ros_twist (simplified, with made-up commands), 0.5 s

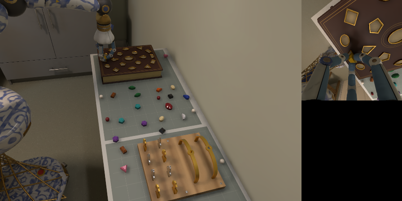R 440 449 78, -5 -1 -100, 78 -62 -3, 15, tips 0 -17 147, 12 7 146, -14 8 147. Base. Camera 695 -432 711, -1 70 -72, 99 8 7

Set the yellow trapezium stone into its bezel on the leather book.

twist: {linear: {x: -0.006, y: -0.002, z: -0.012}, angular: {x: 0.00, y: 0.00, z: 0.00}}
gripper: {position: 0.001}
thumb: {thumb_x: 0.000, thumb_y: 0.000, thumb_z: 0.000}
index: {index_x: 0.000, index_y: 0.000, index_z: 0.000}
middle: {middle_x: 0.000, middle_y: 0.000, middle_z: 0.000}
cmd_vel: {linear: {x: 0.000, y: 0.000}, angular: {z: 0.000}}
